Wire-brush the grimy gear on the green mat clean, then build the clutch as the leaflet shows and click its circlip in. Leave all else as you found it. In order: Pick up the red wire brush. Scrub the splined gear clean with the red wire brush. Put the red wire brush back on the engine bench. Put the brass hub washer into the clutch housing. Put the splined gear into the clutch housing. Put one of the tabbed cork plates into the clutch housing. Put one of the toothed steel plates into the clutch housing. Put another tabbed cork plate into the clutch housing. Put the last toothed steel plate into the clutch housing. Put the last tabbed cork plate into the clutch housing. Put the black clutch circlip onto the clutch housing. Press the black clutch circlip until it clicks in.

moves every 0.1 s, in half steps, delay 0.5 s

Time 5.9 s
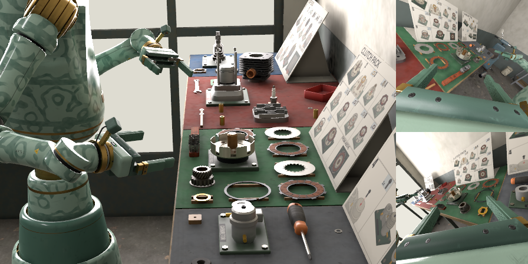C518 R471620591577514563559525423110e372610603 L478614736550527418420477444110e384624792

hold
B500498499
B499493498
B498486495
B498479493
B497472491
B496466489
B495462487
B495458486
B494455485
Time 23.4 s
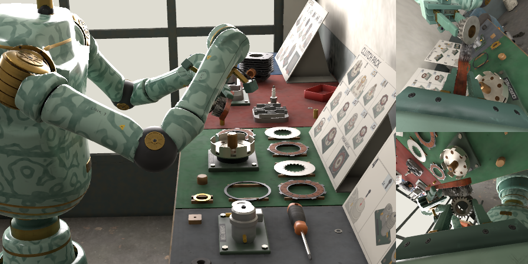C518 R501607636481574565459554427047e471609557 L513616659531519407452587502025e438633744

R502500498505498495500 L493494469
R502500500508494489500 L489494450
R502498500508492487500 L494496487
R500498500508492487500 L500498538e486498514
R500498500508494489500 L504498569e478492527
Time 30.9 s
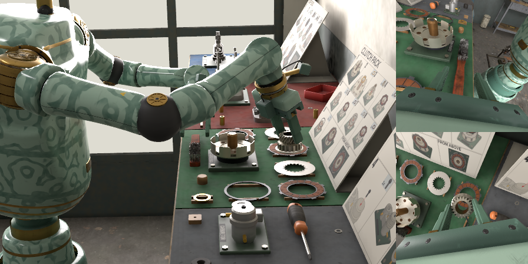C518 R546623606532592522556500417047e474590549 L491648685496552415400500505060e428619762

hold
hold
L500512512500496498488
L501524522500494498500
L499530518500496500500
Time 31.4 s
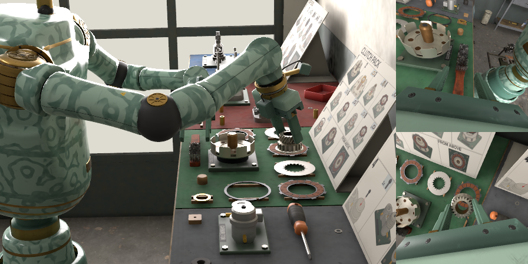C518 R546623606532592522556500417047e474590549 L491648679495555417400500505060e430620760

L499528508
L498518500
L500506500
hold
hold
hold
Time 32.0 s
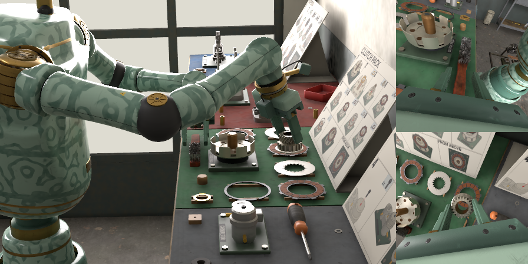C518 R546623606532592522556500417047e474590549 L492654682498555416400500503048e428621760

hold
L498498500
hold
L498498500
hold
hold
L498498500500500500462
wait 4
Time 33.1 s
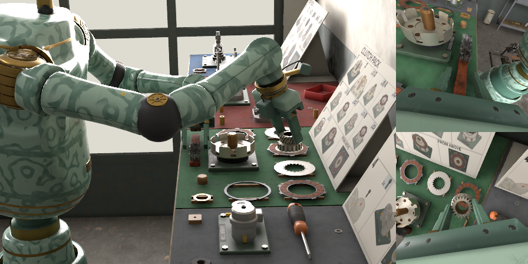C518 R546623606532592522556500417047e474590549 L492654682498555417400500502048e428621760

hold
L498476514
L498454530
L498462556
L497486574500500500500
L498510568
L499524548
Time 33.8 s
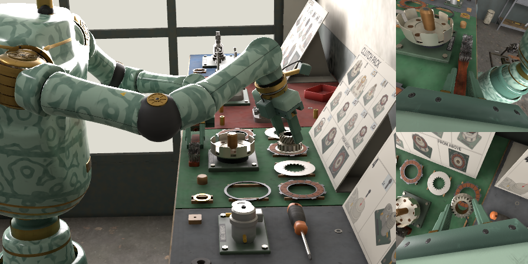C518 R546623606532592522556500417047e474590549 L491654682498555417400500503025e427620761

L498528524
L497524508
L498514500
hold
hold
